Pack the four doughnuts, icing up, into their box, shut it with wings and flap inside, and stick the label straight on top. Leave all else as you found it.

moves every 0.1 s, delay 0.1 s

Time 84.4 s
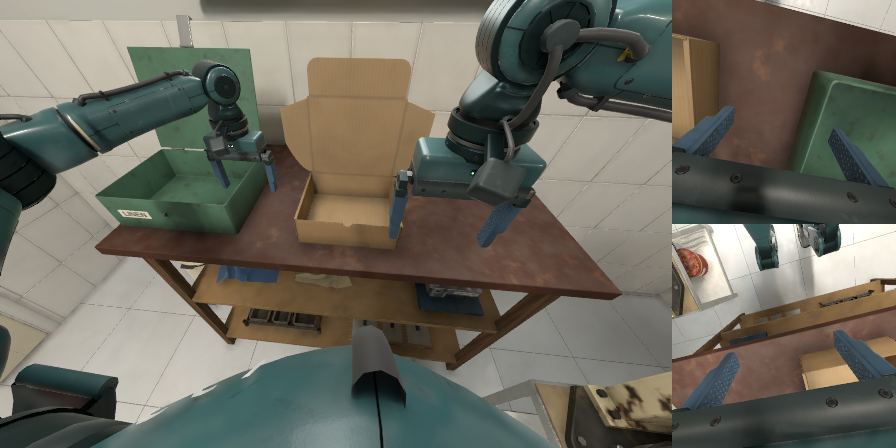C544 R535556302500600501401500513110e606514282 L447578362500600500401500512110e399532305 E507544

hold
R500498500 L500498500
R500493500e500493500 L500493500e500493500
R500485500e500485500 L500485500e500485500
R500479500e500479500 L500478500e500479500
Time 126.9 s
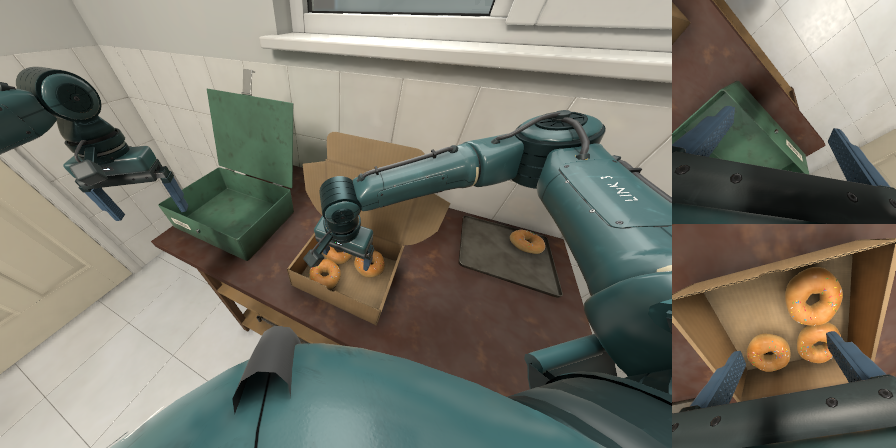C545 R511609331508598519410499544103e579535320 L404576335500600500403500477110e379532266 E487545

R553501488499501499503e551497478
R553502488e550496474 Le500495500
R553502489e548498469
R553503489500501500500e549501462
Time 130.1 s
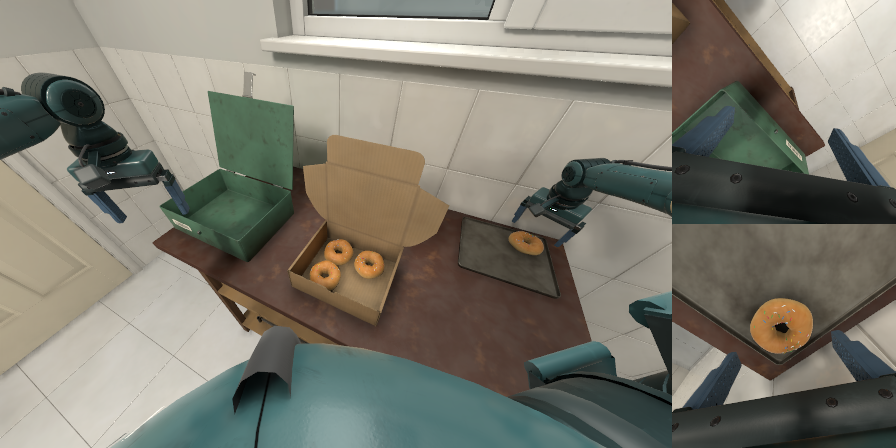C545 R648622363517598511444500583106e619542290 L404578335500600500403500477110e379533266 E487545

R502532500
R501527500
R500520500
R500511500
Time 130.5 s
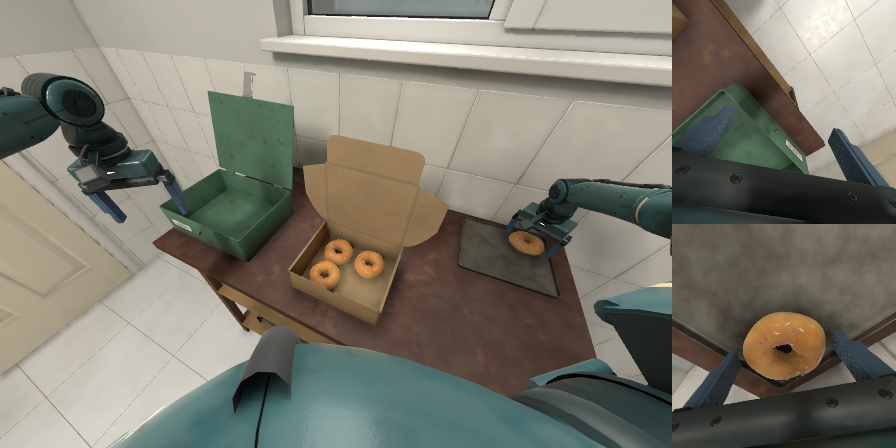C545 R649633363517598511444500583106e616546293 L404578335500600500403500477110e379533266 E487545

hold
hold
R500499500500501500471
hold
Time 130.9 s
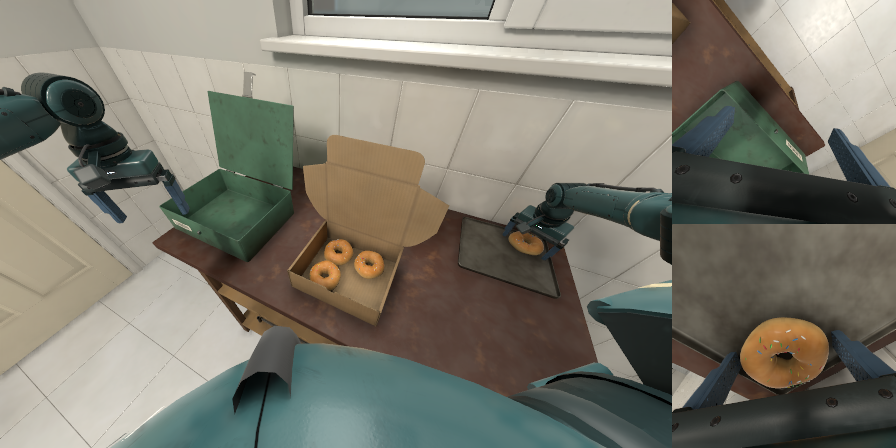C545 R649635363517598511444500583106e615548294 L404578335500600500403500477110e379533266 E487545

R500500500500500500500
hold
hold
hold
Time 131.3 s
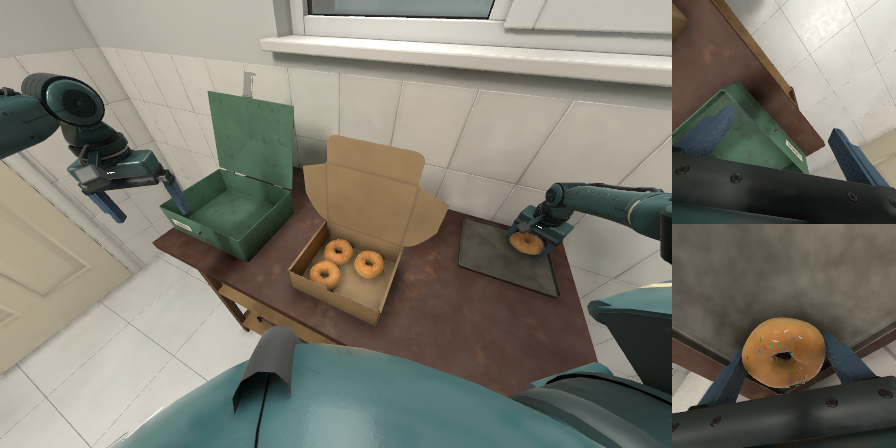C545 R648635363517598511444500583081e615548294 L404578335500600500403500477110e379533266 E487545

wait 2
R500500500500500500497
hold
R500500500500500500496
hold
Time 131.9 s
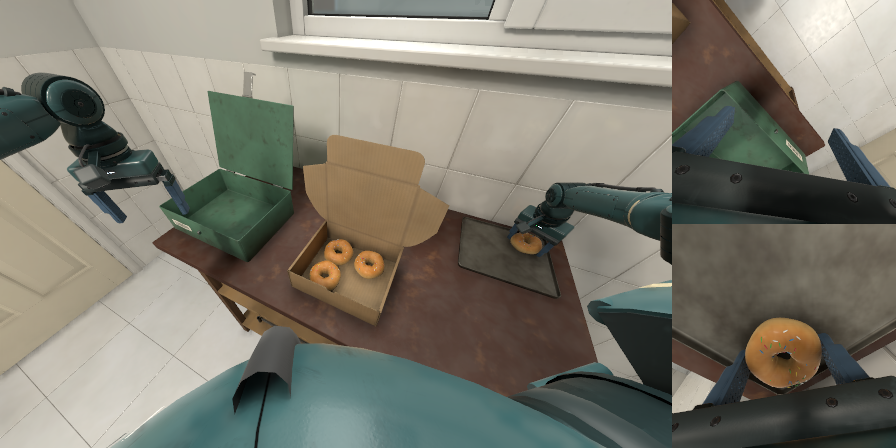C545 R648635363517598511444500583075e615548294 L404578335500600500403500477110e379533266 E487545

hold
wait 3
R500500500500500500503
hold
hold
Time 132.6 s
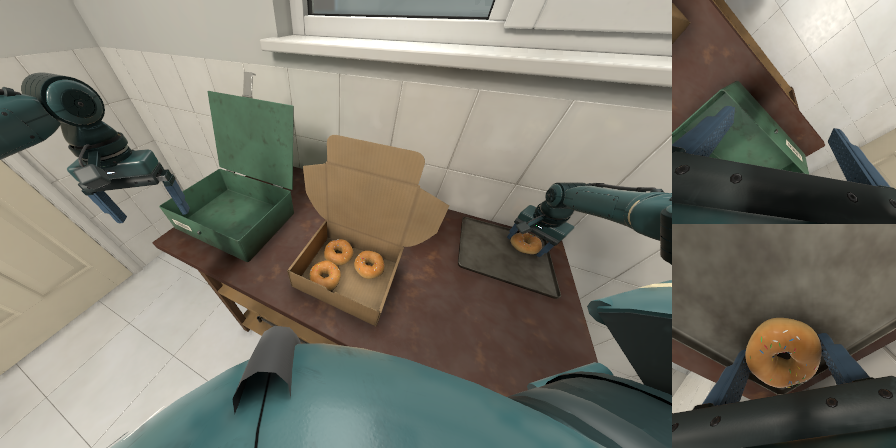C545 R648635363517598511444500583077e615548294 L404578335500600500403500477110e379533266 E487545

R500500500500500500497
hold
R500500500500500500508
R500500500500500500510
hold
R500500500500500500491
hold
